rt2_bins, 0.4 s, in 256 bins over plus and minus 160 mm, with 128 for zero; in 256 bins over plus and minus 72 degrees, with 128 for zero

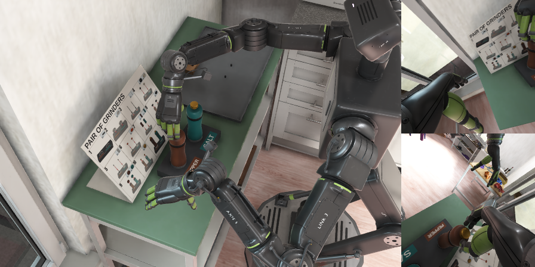R 542 99 995, 1 -1 -100, -10 99 -1, 33, tips 14 23 124, 24 71 125, 7 71 125, -10 41 66, -21 39 59. L 475 369 1024, 0 0 -100, -100 0 0, 96, tips 15 12 123, 21 -106 124, 4 -106 125, -13 -107 122, -28 -104 102. Base. Camera 260 935 2085, 15 -60 -78, -97 -23 0

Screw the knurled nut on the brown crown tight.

0 128 128 127 128 128 142 166 128 128 128 128 128 128 128 128 128 128 128 128 128 128 128 128 128 128 128 128 128 0 128 128 128 128 128 128 128 128 128 128 128 128 128 128 128 128 128 128
